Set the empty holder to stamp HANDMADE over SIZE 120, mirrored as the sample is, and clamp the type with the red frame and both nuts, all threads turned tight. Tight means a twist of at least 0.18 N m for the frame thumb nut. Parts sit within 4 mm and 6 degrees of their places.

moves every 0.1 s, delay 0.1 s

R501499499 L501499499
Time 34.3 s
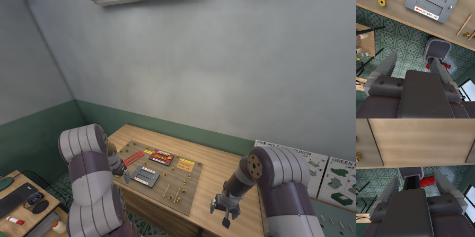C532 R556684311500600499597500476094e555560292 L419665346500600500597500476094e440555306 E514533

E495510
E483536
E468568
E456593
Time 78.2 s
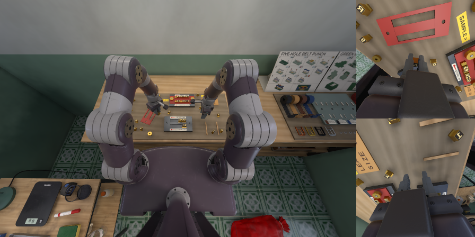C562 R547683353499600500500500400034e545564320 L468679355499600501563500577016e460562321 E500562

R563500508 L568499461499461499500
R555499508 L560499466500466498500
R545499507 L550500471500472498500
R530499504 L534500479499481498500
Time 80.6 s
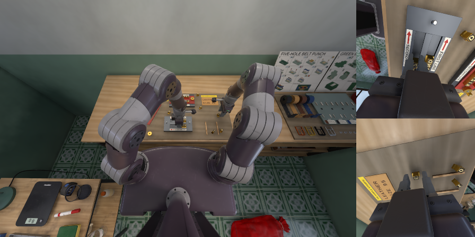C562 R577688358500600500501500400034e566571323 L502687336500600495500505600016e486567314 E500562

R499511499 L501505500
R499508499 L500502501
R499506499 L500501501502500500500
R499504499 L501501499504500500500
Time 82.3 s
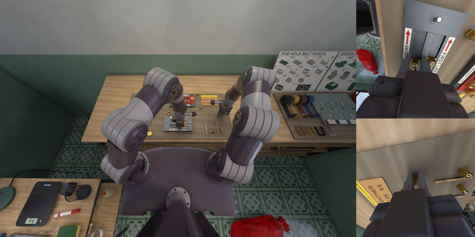C562 R577693359500600500501500400015e566574324 L503689336500600499500501600029e487568313 E500562

R496470498500498500500 L495481500500503500500
R493473497500494500500 L489486502501507500500
R481482494499480500500 L477493507500516500500
R467490490499464500500 L466497512500524500500
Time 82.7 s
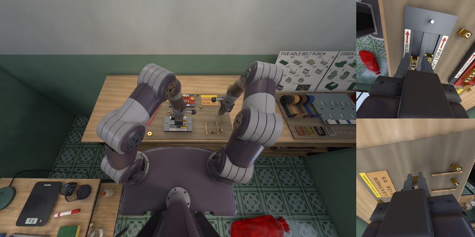C562 R576683358500600501505501400015e565567321 L501683337500600500505500600035e484563312 E500562

R456496487500452500500 L452499516500534500500
R450498485500445500500 L440499520500543500500
R448499484499442500500 L432499522501548501500
R447499484499440501500 L428500524501551501500
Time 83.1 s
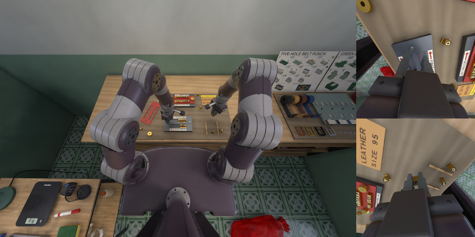C562 R557680353501600500572500431015e551562318 L479682345501600499558500582035e467562318 E500562

R448499484499441501500 L427500525501553501500
R448500483500441501500 L427500525501553501500
R448499484500441501500 L427500524500553502500
R447500483500441500500 L426499525501553502500
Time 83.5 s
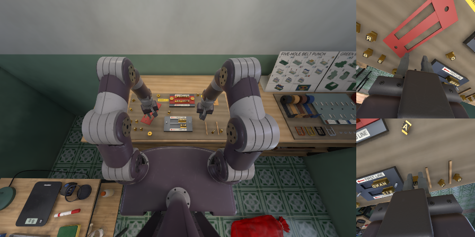C562 R536680346500600500600500510015e538560315 L449683355502600500598498519035e447565323 E500562

R447500484500441500500 L428499525501551502500
R448499484499441501500e470503488 L432500523501549502500e478509505
R449499484499442501500 L442500520501542502500e468516507
R451499484500444501500 L453500516500534501500
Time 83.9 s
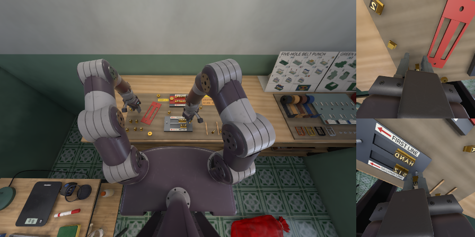C562 R514680340501600500558500582015e525560310 L421682366501600500586500449035e431570326 E500562

R461500487500454501500 L467500511500524501500
R474501491500468501500 L480502507500515501500
R487502495500483501500 L491501503501508501500
R496502498 L497501501
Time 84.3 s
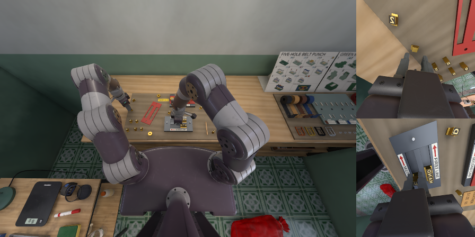C562 R501680336501600500506500600015e519561308 L409683370501600499567499426035e426575327 E500562

R500501499
L501500500
hold
hold
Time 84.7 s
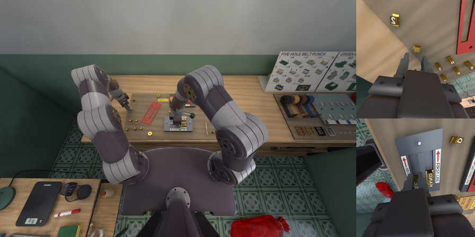C562 R499681335500600500500500600015e518562308 L408684371501600500565500424035e425576327 E500562

L501499499
hold
L502499499
R502500499 L503498499
hold
R502499499
